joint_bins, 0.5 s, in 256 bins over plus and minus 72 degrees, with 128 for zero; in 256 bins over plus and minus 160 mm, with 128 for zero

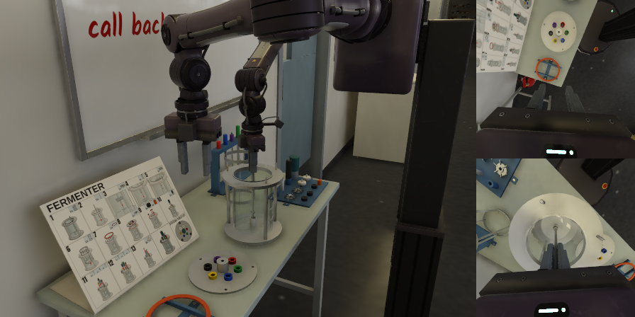R joints 87 10 -124 95 -56 -6 133, 393 -24 231, 0 0 -100, -66 75 0, 7. L joints 114 85 -123 120 -82 -2 -136, 361 381 382, 0 0 -100, -98 -18 0, 40. Torso joints 940. Base. Camera -51 1050 691, 39 -85 -34, -91 -41 -2

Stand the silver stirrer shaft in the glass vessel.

125 127 127 124 130 126 126 1 128 128 128 128 128 128 128 93 128 128 128 128
